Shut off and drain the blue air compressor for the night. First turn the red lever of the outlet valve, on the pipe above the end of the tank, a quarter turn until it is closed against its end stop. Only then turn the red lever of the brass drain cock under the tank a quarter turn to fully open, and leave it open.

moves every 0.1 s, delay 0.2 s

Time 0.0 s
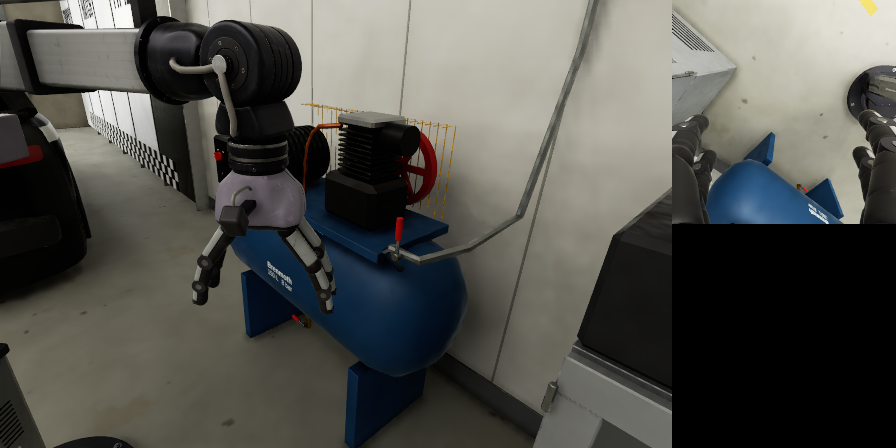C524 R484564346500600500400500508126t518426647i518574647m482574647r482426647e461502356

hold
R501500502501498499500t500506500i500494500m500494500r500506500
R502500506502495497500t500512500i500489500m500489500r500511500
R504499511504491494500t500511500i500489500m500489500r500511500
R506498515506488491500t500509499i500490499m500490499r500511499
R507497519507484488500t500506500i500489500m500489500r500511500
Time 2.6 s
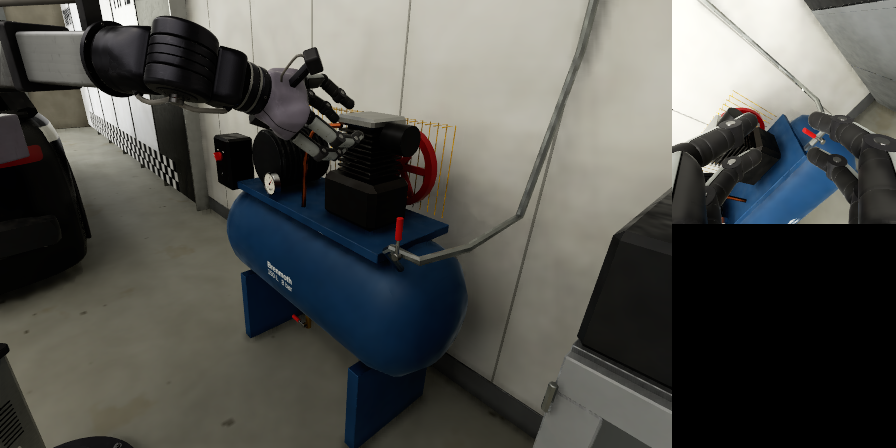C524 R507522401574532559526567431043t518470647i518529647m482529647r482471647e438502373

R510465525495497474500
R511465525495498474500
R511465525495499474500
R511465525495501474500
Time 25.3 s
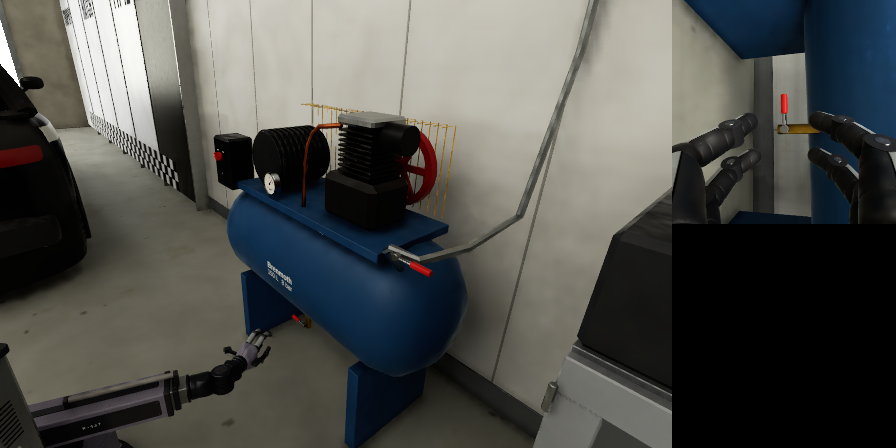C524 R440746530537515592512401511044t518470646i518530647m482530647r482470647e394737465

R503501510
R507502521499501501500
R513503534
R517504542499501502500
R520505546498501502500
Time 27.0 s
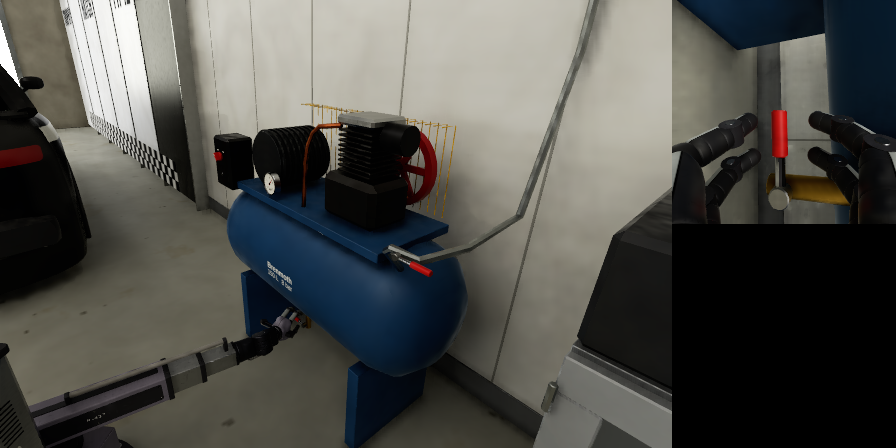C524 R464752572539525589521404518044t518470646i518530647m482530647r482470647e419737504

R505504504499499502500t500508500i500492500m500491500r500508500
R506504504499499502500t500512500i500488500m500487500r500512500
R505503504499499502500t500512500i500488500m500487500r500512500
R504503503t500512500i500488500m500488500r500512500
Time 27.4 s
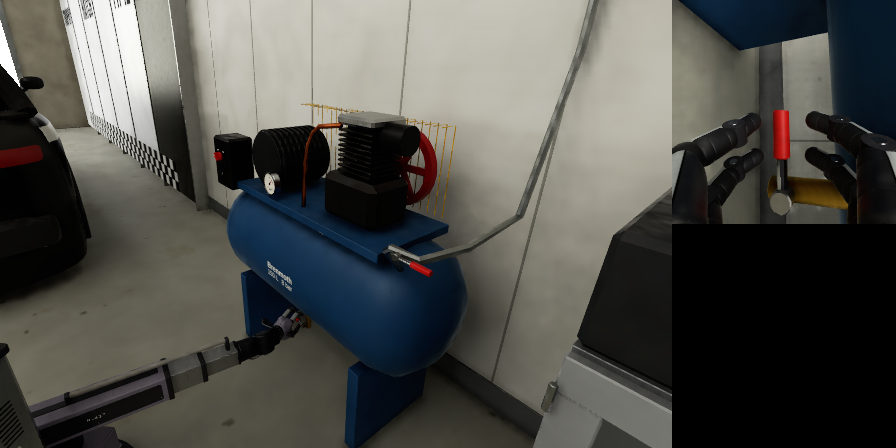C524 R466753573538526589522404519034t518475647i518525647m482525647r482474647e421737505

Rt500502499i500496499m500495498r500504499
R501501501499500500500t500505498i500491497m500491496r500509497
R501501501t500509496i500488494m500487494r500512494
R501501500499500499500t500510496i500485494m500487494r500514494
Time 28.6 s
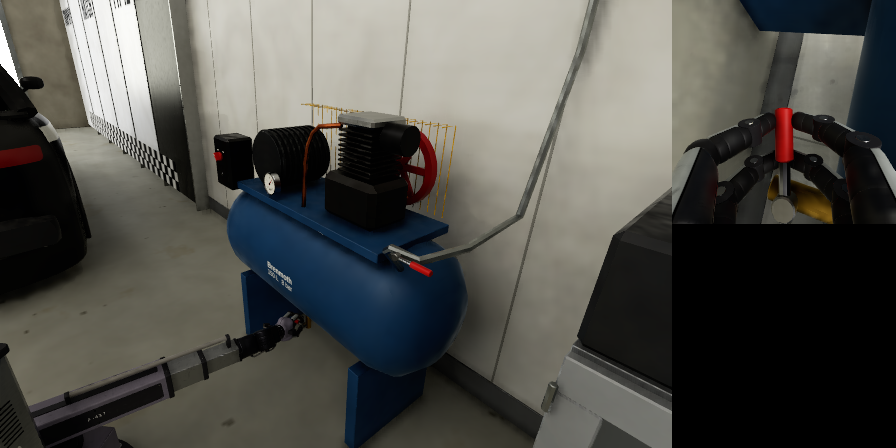C524 R467758574543534584501407537011t519487645i518514646m482506644r482493643e421737508

R502507498488500487500t500505498i500488495m500496498r500503499
R502507497487500487500
R502506497487501487500
R502506497487502487500
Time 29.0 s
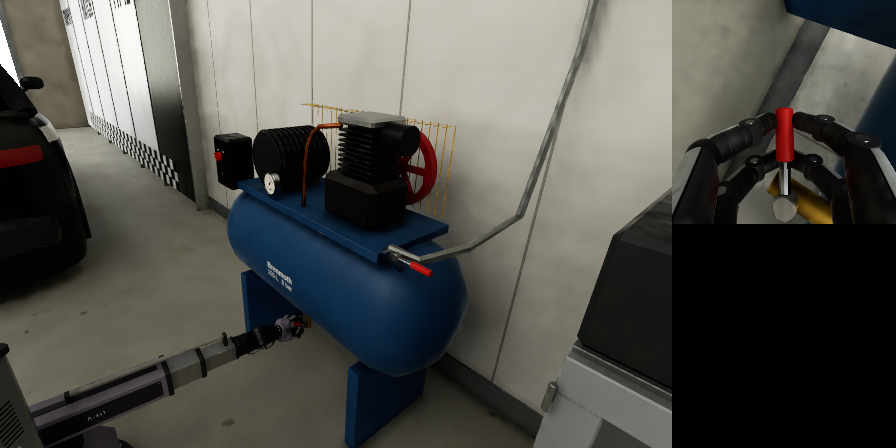C524 R468761573551539577483417553011t519487646i518514646m482506644r482493644e417737510

R503506496486502488500
R503505496486501488500
R503505496486501488500
R504504496485501489500
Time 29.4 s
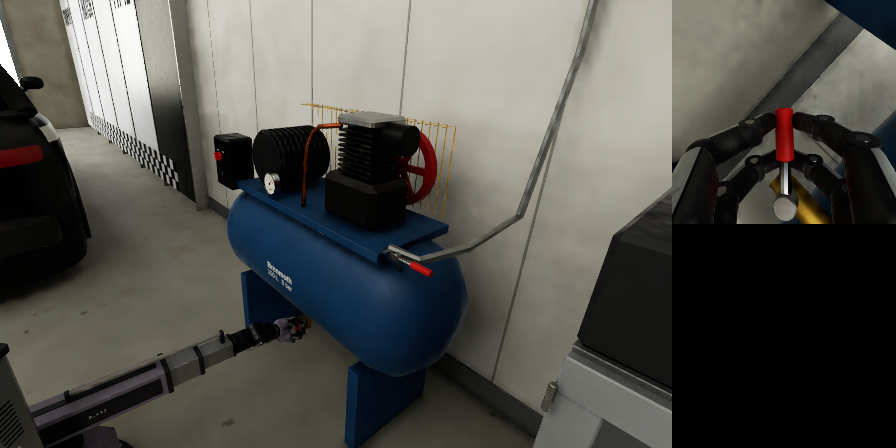C524 R470763571560543568470434569011t519487646i518514646m482507644r482493644e414737514

R504504495485501489500
R504504495485501490500
R504503495485502490500
R505503495485502491500t499507497i501487495m500494497r500505497
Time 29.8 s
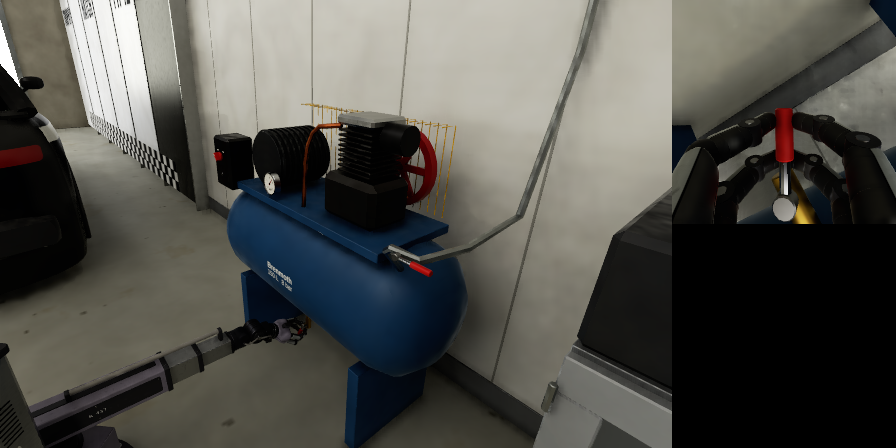C524 R472766568569547556461460583011t519487646i518514646m482507644r482493644e410737518

R505502495484501491500t499508497i501485494m500492496r500507497
R505502495484500491500t500507497i501487494m500494497r500505497
R506501495484501492500i501486494m500493497r500505497
R505500495486501493500
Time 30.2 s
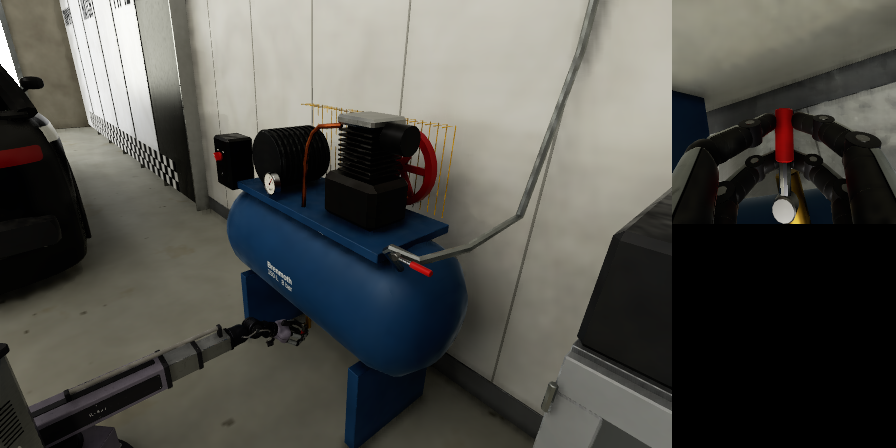C524 R474766566575548545458482589010t518487646i518514646m482506643r482493643e409737522

R504500496487500494500t500508497i501485495m500493497r500506498
R504500497490500496500t500509497i501485494m500493497
R503500497493500497500i501484494m500492497r500507497
R503500497t500506497i501483493
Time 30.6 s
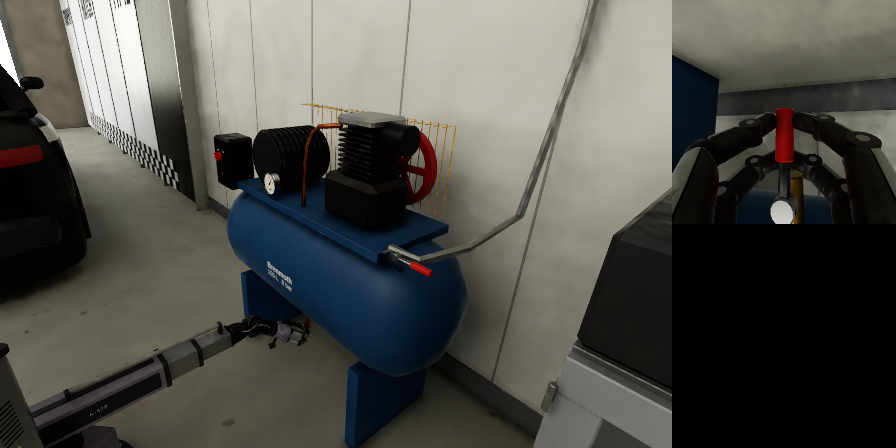C524 R476767564580548535457504590010t519488645i518514646m482505643r482493643e408737526

Ri501482493
Ri501482493
Rt499505498i501482493
Rt500503499i501486495m500494497r500505498
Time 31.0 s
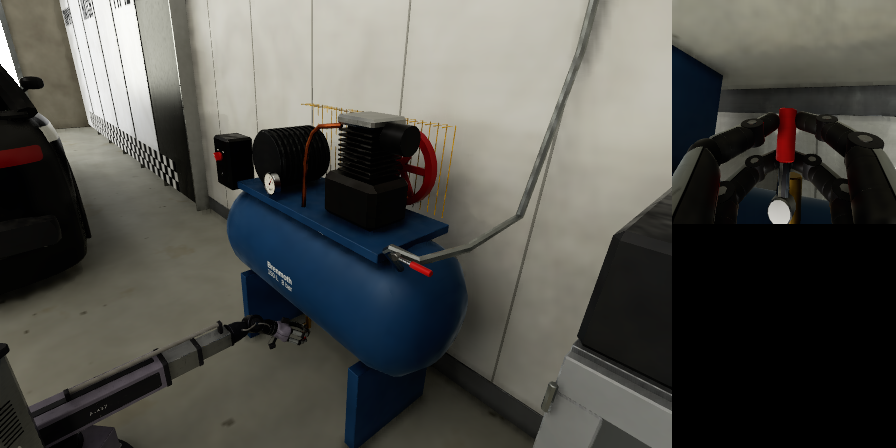C524 R476767564581548534457509590011t519490645i518516646m482505644r482493643e408737527

R502500498501501500500t500501500i500495499m500498499r500502499
R502500498502501501500t500499500i500500501m500501500r500499500
R501500499503500501500t500499500i500501500m500501500r500499500
R500500500504500502500t500498500i500501500m500502500r500498500
R499500501504500502500t500497500i500501499m500502500r500498500
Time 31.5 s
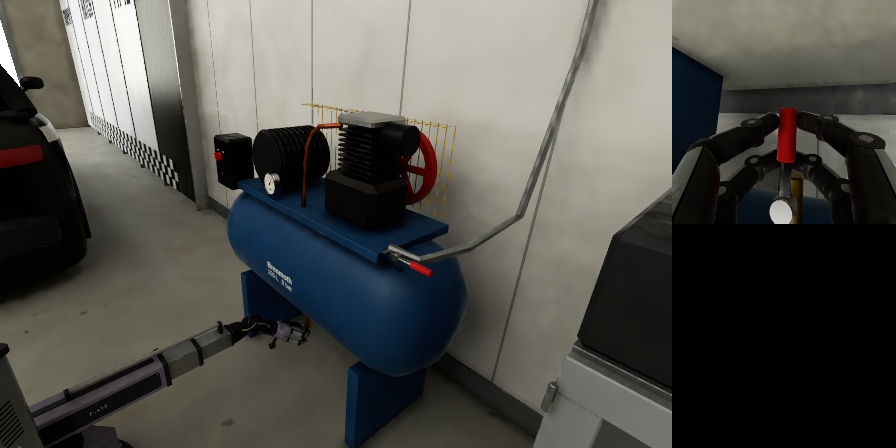C524 R476767564581548534458507591013t519489645i518518647m482506644r482492644e408737526

R498500502504500502500t500493500i500505499m500508500r500493500
R496500500503499501500t500487501i500510500m500517502r500485502
R494500497t500483501i500515500m500522502r500480502
R488500494500498500500t500483501i500515500m500521502r500480502
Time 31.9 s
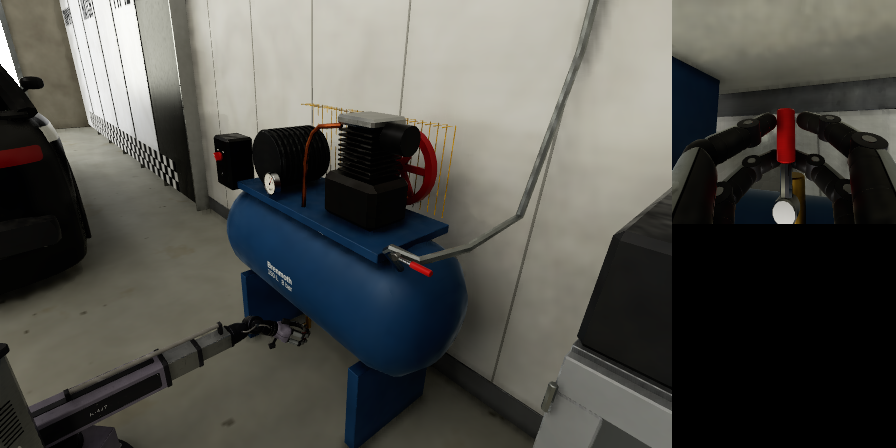C524 R476767564580548536458501591018t519485645i518520646m482509644r482490644e408737525

R481500491500497500500i500509500m500514501r500486501
R473500486500496500500m500508501r500492501
R467500481500496500500
R462500476500496500500m500502500r500498500
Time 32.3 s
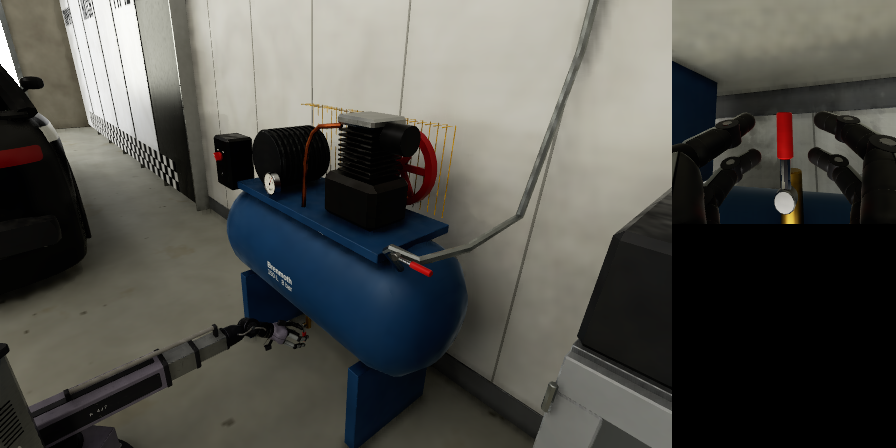C524 R470767562578548539455500589053t519466646i518535646m482532646r482468646e404737521

R461500475500496500500
R464500477500497500500r500499500
R470500480500498500500
R479500485500498500500
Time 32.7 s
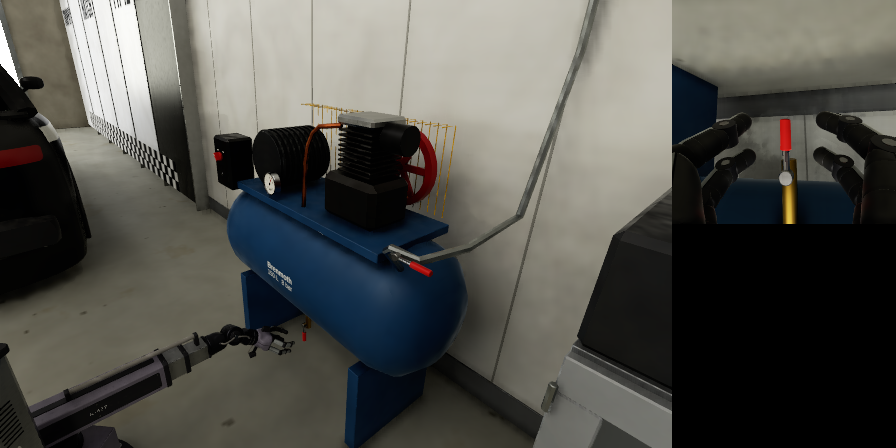C524 R453767551576548544450500586055t519464646i518536647m482536647r482464646e386737506

R486500490
R493501495
hold
hold
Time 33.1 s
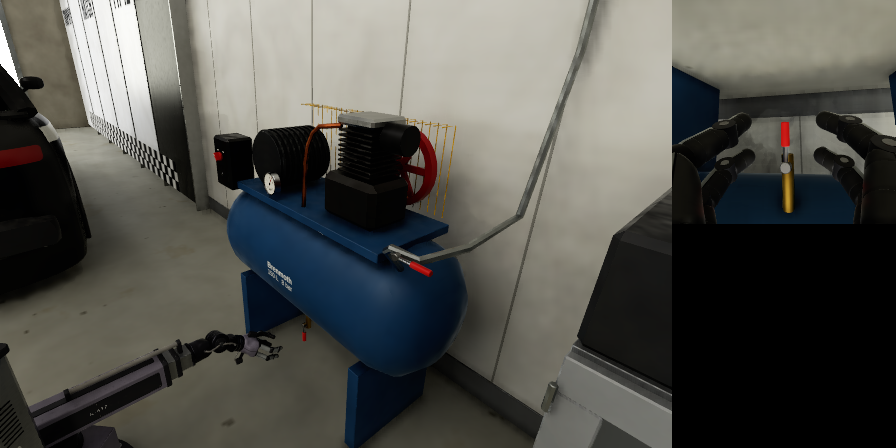C524 R445767546575548546448500585055t519464646i518536647m482536647r482464646e380737501

hold
R500500500
hold
hold
hold
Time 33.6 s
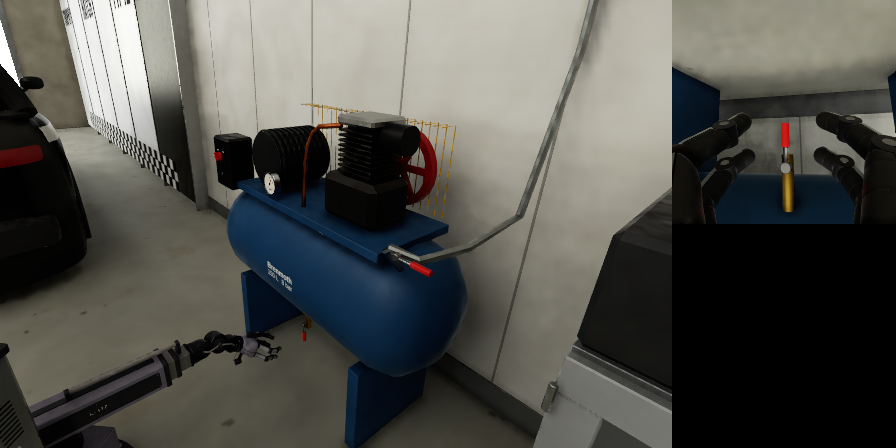C524 R444767545575548546448500585055t519464646i518536647m482536647r482464646e380737500

hold
hold
hold
hold
hold
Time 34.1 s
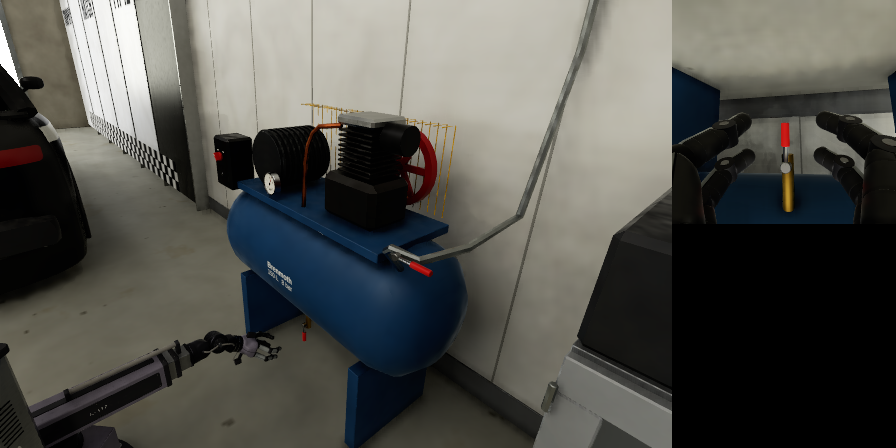C524 R444767545575548546448500585055t519464646i518536647m482536647r482464646e380737500

hold
hold
hold
hold
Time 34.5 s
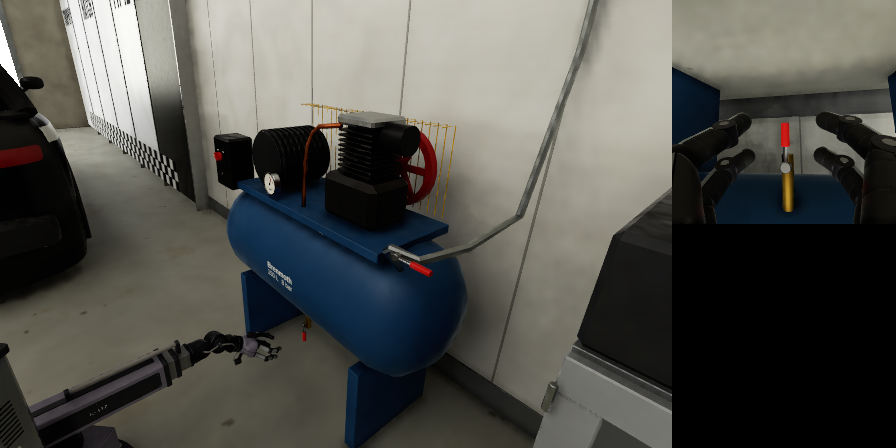C524 R444767545575548546448500585055t519464646i518536647m482536647r482464646e380737500

done
